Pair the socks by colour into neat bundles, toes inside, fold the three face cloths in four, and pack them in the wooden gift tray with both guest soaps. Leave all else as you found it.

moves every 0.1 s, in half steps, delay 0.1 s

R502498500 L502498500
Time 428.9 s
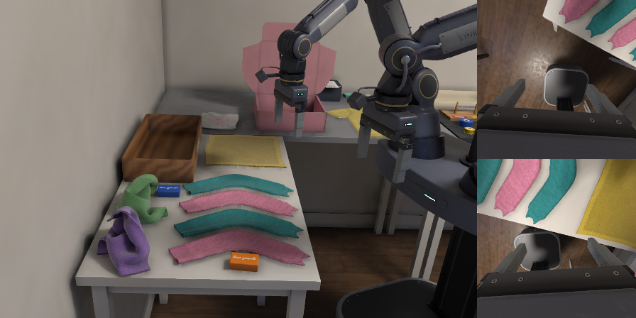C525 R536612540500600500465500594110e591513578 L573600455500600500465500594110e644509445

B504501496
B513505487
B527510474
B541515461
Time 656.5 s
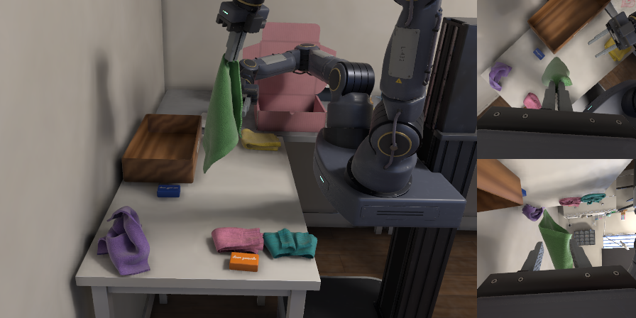C525 R498607554482528406598500482046e566587663 L495558510477595522570501571004e576507456

R508498491500510502500e510492502 L503498505506464491500
R508498491500510500500 L504498503504464491500
R508498491498510500500 L504498503504462491500
R506500491498510500500 L502498502506462491500
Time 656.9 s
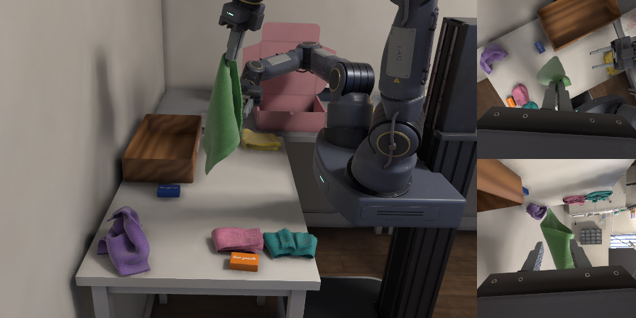C525 R499607553476527407597500475046e568585663 L495558511478596520549493587004e575507457

R506500489500510502500 L502498502506464491500
R506498489500510502500 L502498502506464491500
R506498491498510502500 L504498503504464493500
R508498491498510500497 L504498503504462493500
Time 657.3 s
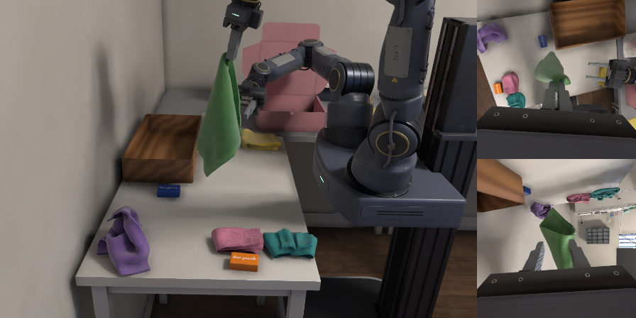C525 R500607551469526409595500468043e569583663 L495558512480596518524487596004e573507459

R508498489498510500500 L504498503505462493500
R508498489500510500500 L502496502505462493500
R506500489500510502500 L502496500505464493500
R506500491500510502500 L502498502505462493500
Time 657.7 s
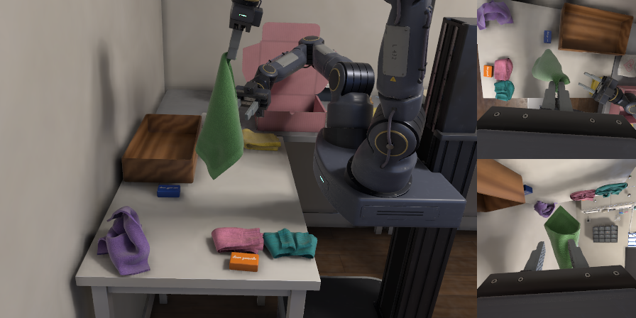C525 R501607549462525411592500461040e569580663 L495557512480597515497484599004e572507460

R506500489498510500500 L504500503505462493500
R506498489498510500500 L504498503504464493500
R506498489500510502500 L502498500504462493500
R506498489500508502497 L502498502505462495500
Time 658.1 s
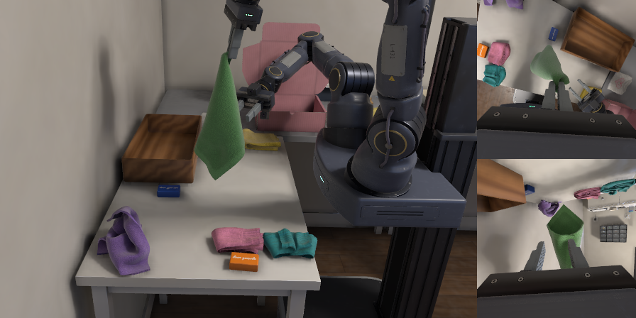C525 R502607547456524414589500454040e568576663 L496557513482597514471481594004e571506461

R506498489500508502500 L504498503505462495500
R508498489498508500497 L504498501505464495500
R506498491498510500500 L502498500505464493500
R506500491500510500500 L502498502505462493500
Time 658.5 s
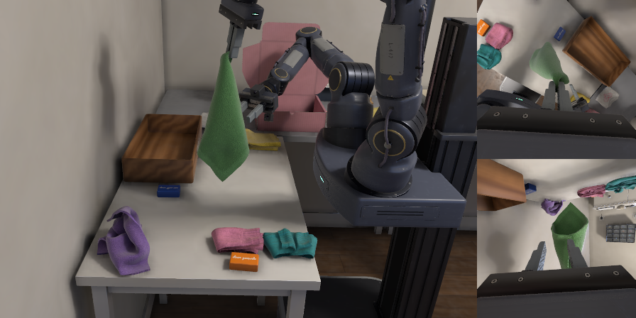C525 R503607545450523416586500449037e566572662 L495557514482598512446480582004e570506463

R506500489500508502500 L502498502505462495500
R506498489500508502500 L502498500505462497500
R506498491498508502500 L502498500505462495500
R506498489500508500500 L502498502505462495500
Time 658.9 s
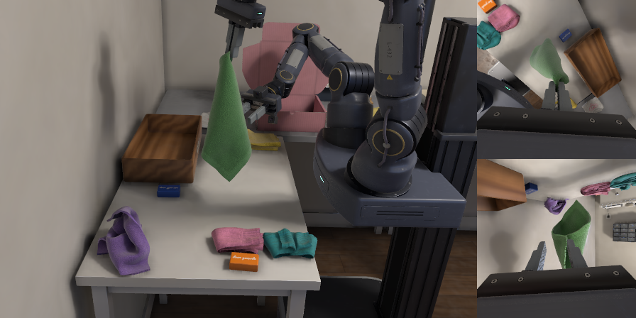C525 R504607543445522420582500443037e562569660 L495557514483598511426480564004e570506464

R506500491500508500500 L502500502505462495500
R506498489500508502500 L502500500505464497500
R506498491498508502500e476490489 L504498501503466496500
R505500493500506500500e480488488 L504498501503472496500
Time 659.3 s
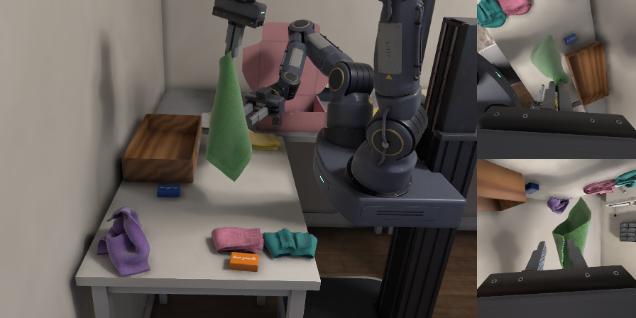C525 R505607541440522423579500439037e558566657 L495557515484598510411481541004e569506465

R505500495500504500500e485492491 L502498500503478496500
Re491500494 L502500498502486498500
L502498498
R502498498
